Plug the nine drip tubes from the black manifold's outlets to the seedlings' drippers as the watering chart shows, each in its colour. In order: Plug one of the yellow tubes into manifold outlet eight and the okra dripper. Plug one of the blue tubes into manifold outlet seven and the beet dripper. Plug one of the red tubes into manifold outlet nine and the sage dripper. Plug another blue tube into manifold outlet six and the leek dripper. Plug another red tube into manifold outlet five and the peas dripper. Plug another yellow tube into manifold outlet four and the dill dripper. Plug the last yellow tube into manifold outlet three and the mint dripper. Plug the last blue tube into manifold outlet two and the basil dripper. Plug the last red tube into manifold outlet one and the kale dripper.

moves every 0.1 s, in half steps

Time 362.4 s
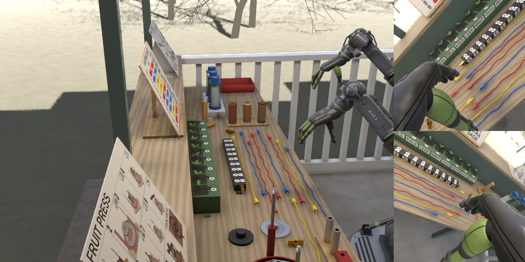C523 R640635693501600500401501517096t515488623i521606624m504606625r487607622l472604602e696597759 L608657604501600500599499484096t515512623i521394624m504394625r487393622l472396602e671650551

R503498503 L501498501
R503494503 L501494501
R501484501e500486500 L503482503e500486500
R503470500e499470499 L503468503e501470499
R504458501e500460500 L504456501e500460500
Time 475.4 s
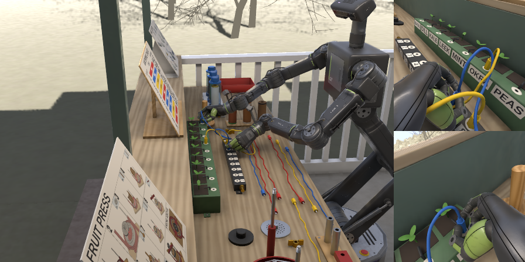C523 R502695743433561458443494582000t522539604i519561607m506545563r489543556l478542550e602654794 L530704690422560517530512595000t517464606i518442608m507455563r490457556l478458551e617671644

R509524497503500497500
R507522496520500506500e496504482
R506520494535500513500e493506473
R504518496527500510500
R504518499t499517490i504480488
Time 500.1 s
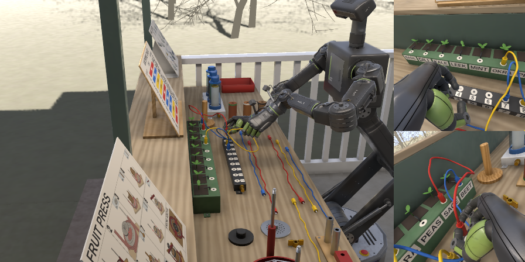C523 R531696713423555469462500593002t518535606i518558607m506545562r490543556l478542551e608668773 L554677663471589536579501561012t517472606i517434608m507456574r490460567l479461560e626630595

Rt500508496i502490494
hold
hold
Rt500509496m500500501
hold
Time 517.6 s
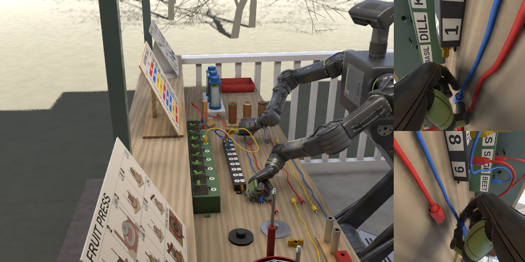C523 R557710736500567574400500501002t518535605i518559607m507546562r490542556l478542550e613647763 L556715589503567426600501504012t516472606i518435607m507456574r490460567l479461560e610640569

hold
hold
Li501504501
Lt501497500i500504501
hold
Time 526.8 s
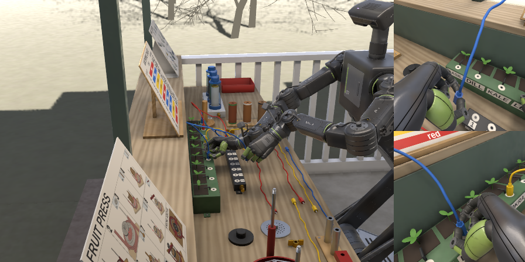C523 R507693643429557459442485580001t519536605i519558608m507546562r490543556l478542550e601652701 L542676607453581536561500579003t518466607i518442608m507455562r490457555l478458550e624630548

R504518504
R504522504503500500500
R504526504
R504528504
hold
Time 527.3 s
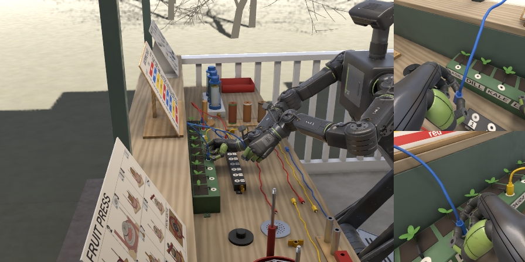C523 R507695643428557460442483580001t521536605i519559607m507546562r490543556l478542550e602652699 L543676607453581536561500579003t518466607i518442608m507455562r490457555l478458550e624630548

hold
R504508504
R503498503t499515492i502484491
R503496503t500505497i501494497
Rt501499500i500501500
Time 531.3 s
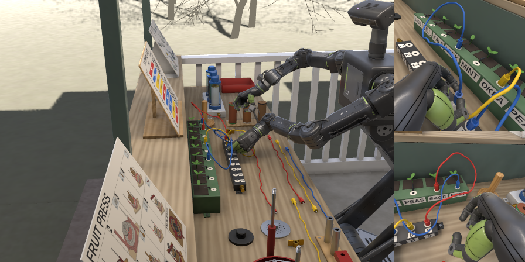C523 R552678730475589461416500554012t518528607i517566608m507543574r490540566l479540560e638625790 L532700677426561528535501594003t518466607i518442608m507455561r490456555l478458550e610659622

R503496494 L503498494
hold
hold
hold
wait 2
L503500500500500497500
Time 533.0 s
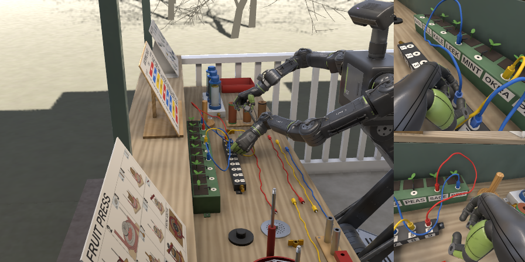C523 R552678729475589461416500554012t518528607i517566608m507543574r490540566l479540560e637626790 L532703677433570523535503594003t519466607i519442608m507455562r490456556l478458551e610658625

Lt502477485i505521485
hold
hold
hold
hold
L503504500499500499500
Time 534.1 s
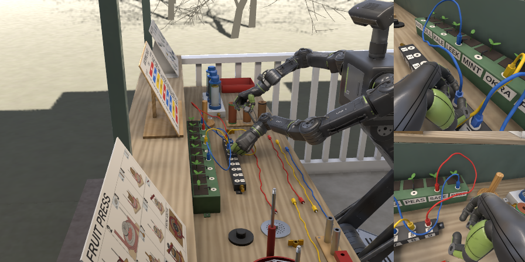C523 R552677729475589461416500554012t518528607i517566608m507543574r490540566l479540560e637626790 L532705677432571520534507594003t520466607i518442608m507455562r490456556l478458551e611658628

L506526500
L504522499
L504524499
L504524499500500497500
hold
L504522499
L504520499
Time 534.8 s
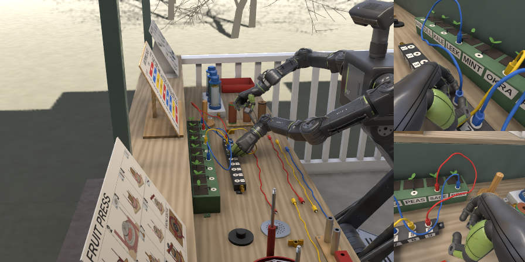C523 R552677729475589461416500554012t518528607i517566608m507543574r490540566l479540560e637626790 L532705677432571520535508593003t521466606i518442608m507455562r490456556l478458551e611658628

L501510499e500496503
L501500499t500478486i505521486e494492500
L501498499t499484491i503515491m500501503r500501502l501501502
Lt497495498i501502497m500502507r500503504l500501503
Lt496505501i499493500m500501507r500502506l501503507
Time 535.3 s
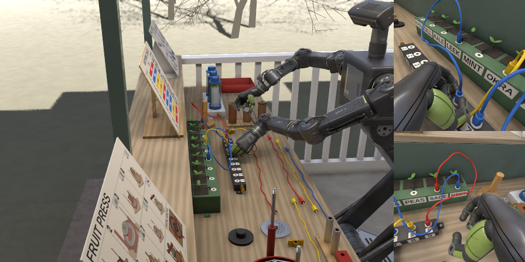C523 R552678729475589461416500554012t518528607i517566608m507543574r490540566l479540560e638626790 L532705677433572519535507594002t521466606i519442608m507456565r490458558l478459553e610657628

Lt496507502i498492500m500501508r500501504l500501504
Lt496509502i498492501m499500506r500500502
Lt498507499i499496500r500500502l501500502
Li500499500l501500502
Li500501500r500500502
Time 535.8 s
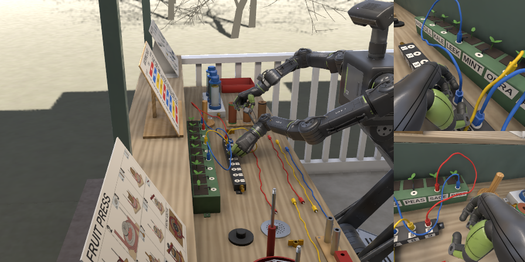C523 R552677729475589461416500554012t518528607i517566608m507543574r490540566l479540560e638626790 L532705677433572520535507594015t516474606i517433608m506457574r490459563l479460558e610658628

Lr500500502l500500501
R504500499501498499500 L504494499t500501500
R509502497507496499500 L516488493t500499500l500501501
R514506497514492497500 L530478485499502499500r500501501
R520510497520488495500 L537472472493514493500t501498501
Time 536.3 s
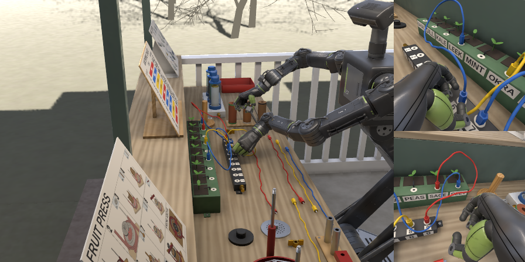C523 R553678729477590464415499552012t518528607i517566608m507543574r490540566l479540560e637626789 L534704676433572520535507593015t516475606i517434608m506457574r490459565l478461559e610658624

R524512496524486493500 L536470460486526486500
R526514495527486493500 L529474455483532480500t501498500
R524516496528486492500 L522476457482536478500e483474419
R525516498528486492500 L519478456481538477500
R525516498527486493500 L518480458479540476500
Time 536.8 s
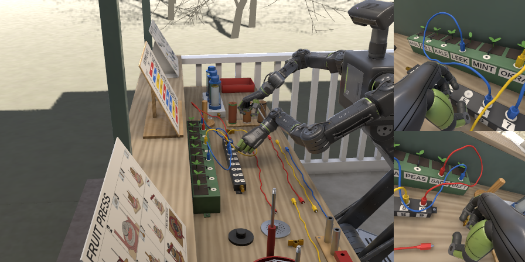C523 R560683730487598486408493538012t518528607i517566608m507543574r490540566l479540560e635626788 L543697665455586525563511577012t517472606i517434608m506457574r490460566l478461560e606654601

R525516498527486493500 L519480459481540477500
R525516498527486493500e485500493 L519478459479538478500
R525516498527486493500 L520480458478538477500
R525516498527486493500 L523484455478538477500e497458448
R527516496527486491500 L529486452475534477500e499458450
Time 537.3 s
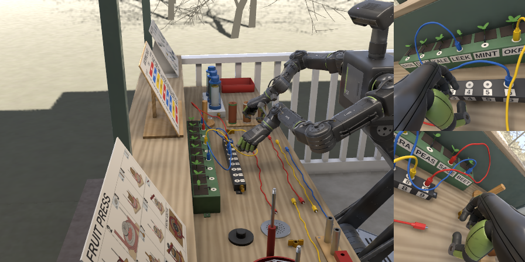C523 R567689731494599510403492523012t518528607i517566608m507543574r490540566l479540560e631627786 L550693653483597517588507547012t517472606i517434608m506457574r490460566l478461560e605645584

R527516496527486491500 L535490450472532480500e501460458
R525518498527486493500 L546496444468530481500e503468463
R525518498527486493500 L556502437462526484500
R528518498527486493500 L566510433458520488500
R530520496527486493500 L572516430455518491500
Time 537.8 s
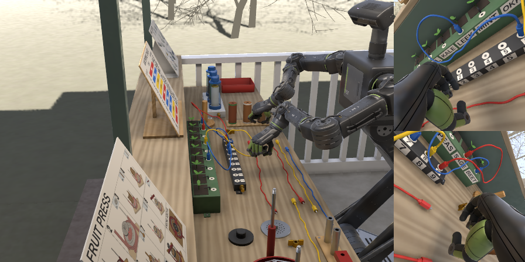C523 R574694731498594535400495508012t518528607i517566608m507543574r490540566l479540560e626630783 L564693637500599487598503521012t517472606i517434608m506457574r490460566l478461560e606637574

R530522496530488493500 L575518428455516491500
R531524498530490493500 L575520428453514492500e506492483
R531526498530492496500 L572524430455514494500e504496490
R533526499530494496500 L570528435455510494500e503508500
R534528498530496496500 L563532442456506495500e498516513
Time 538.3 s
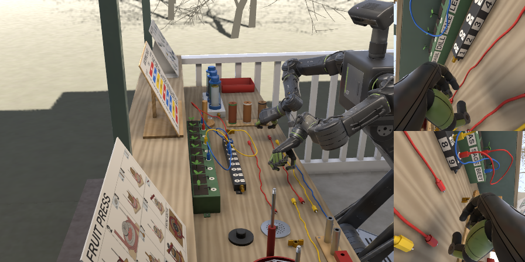C523 R582700732498581559400499498012t518528607i517566608m507543574r490540566l479540560e620637776 L584699616502585447600501506012t517472606i517434608m506457574r490460566l478461560e608636570

R534528498530496499500 L557536453460504497500e480494534
R528524498525498500500 L546532464467500498500e465472553
R521518499517500500500 L532522472475498500500e465468556
R511510500510500499500 L517510483486498500500e481484538
L506502494494500500500e493494513
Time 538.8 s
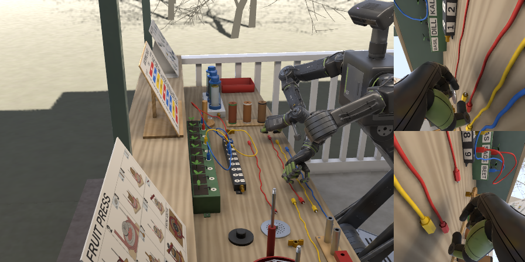C523 R588706732497568574400501496012t518528607i517566608m507543574r490540566l479540560e616644769 L594705606503567426600501504012t517472606i517434608m506457574r490460566l478461560e602632580

Le499498504
hold
R501500499
R501510504
R501520510500500503500 L503498500
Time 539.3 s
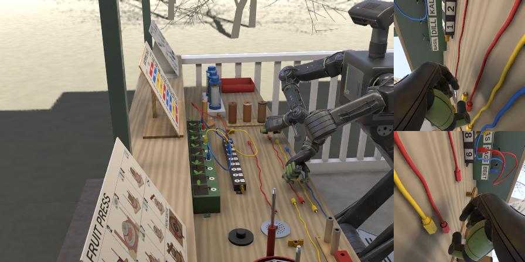C523 R588707732497567574400501496012t518528607i517566608m507543574r490540566l479540560e616644769 L594705606503567425600501504012t517472606i517434608m506457574r490460566l478461560e602632580

R501530513
R501534513501500501500
R503530509
R501522501
R501516499e494504494
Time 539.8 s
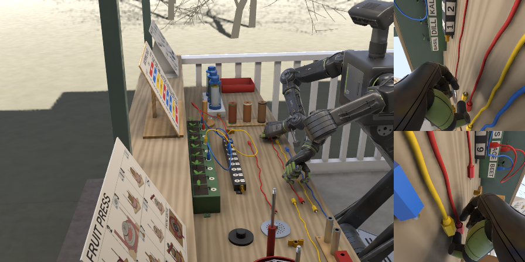C523 R588715735497567574400500496012t517528606i517566608m507543574r490540566l479540560e618647769 L594705606503567425600501504012t517472606i517434608m506457574r490460566l478461560e602632580

R501512499
R503512500t501505500i500495500
hold
hold
Ri501495500
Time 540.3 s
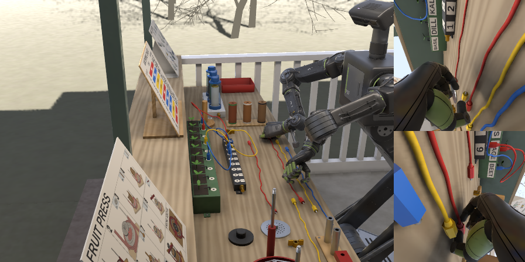C523 R588715735496567574400498496008t516531606i518564607m507543574r490540566l479540560e617647768 L594705606503567426600501504012t517472606i517434608m506457574r490460566l478461560e602632580

hold
Rt501499501
R507512499t501496501i500495501
hold
hold
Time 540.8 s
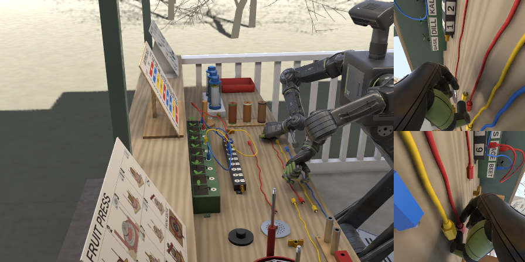C523 R587715735496567574400498496008t516530606i518562608m507543574r490540566l479540560e617647768 L594705606503567426600501504012t517472606i517434608m506457574r490460566l478461560e602632580

Ri500495500
Ri501495500
hold
Rt501499500i501495500
Ri501494500
hold
Rt501507498i501493497m500500499r500500499l500500499
Rt502516493i503485491m500500497r500500497l500500497
Rt503522489i505479486
Rm500500497r500500497
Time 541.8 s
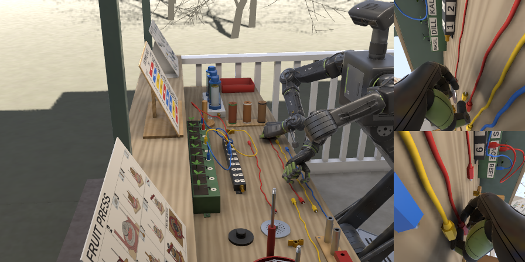C523 R587715735496567574400498496001t517535604i518559606m507543571r490540563l479540557e617647768 L594705606503567426600501504012t517472606i517434608m506457574r490460566l478461560e602632580

Ri504481489m500500497r500500497l501500498
R510510499m500500497l501501498
Rm500500497r500500497l501501498
R508506500m500500497r500500497l500500498
R508496503
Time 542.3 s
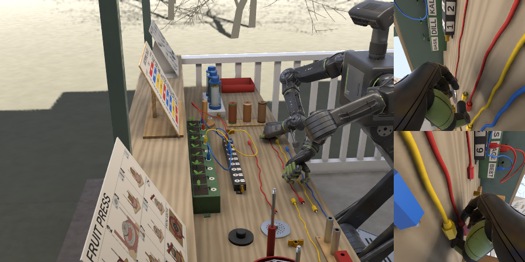C523 R588715735496567574400499496000t518536604i518559607m507544566r491540559l479540554e617647768 L594705606503567426600501504012t517472606i517434608m506457574r490460566l478461560e602632580

R507484510i504480488m500500497r499501497l500500498
R504468518
R501466533t501513493i503484490m500501497l500501498
R501480552t500509495i502488493r500501498l500501498
R499494559t500505497i501491495m500501498
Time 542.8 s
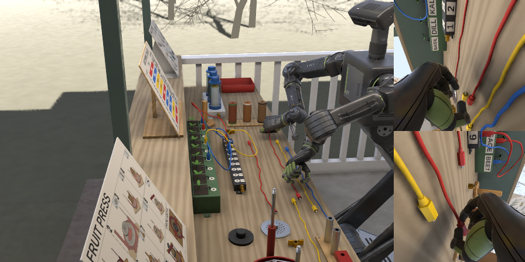C523 R588710743497567574400500496001t518535605i519558608m507544563r490541557l478541552e622641776 L594705606503567426600501504012t517472606i517434608m506457574r490460566l478461560e602632580

R499498548m500501499r500501499l500501499e528474532
R500498531r500502499e515480519
hold
hold
hold
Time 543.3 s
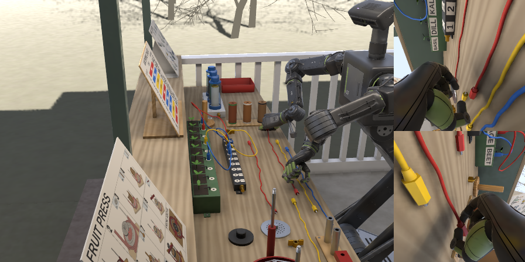C523 R588710750497567574400500496002t518535605i518558608m507545562r490543555l478542551e626637780 L594705606503567425600501504012t517472606i517434608m506457574r490460566l478461560e602632580

hold
hold
L499510496
L494524491501498499500
L493532490
L496534493
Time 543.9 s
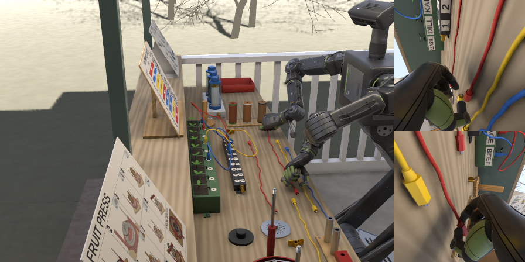C523 R588710750497567574400500496002t518535605i518558608m507545562r490543555l478542551e626637780 L593710605504567426600500505012t517472606i517434608m506457574r490460566l478461560e602634580

L499528496
L500522497
L501516499
L501510499e498502507
L501510499501500499500t501496500i501505500
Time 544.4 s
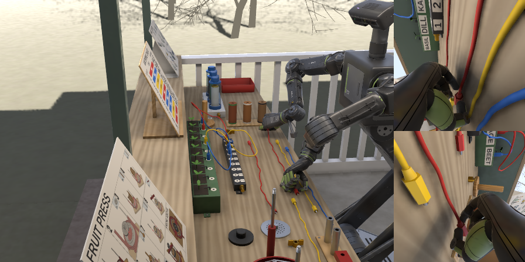C523 R588710750496567574400500496002t518535605i518558608m507545562r490543555l478542551e626637780 L592715604504567426600501505012t517472606i517434608m506457574r490460566l478461560e603637581

R499498499 Lt501496501
hold
L506510500i500505500
Lt501498500
Lt501501500
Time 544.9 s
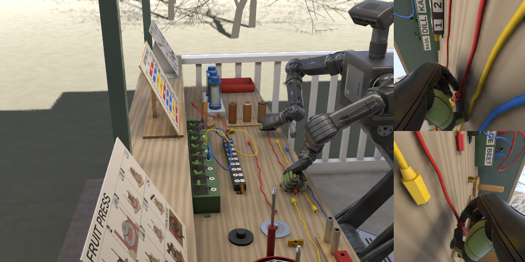C523 R588710750497567574400500496002t518535605i518558608m507545562r490543555l478542551e626637780 L592714604504567426600501506007t516469606i518436608m506457574r490460566l478461560e603637581

Lt501503500i500505500
Li501505500
hold
Lt502496499i501504498
Lt502487495i502512494m500500497r500499498l501499498
Lt503480490i504518489r500500497
Lt503480490i504519490m501500497l501499497
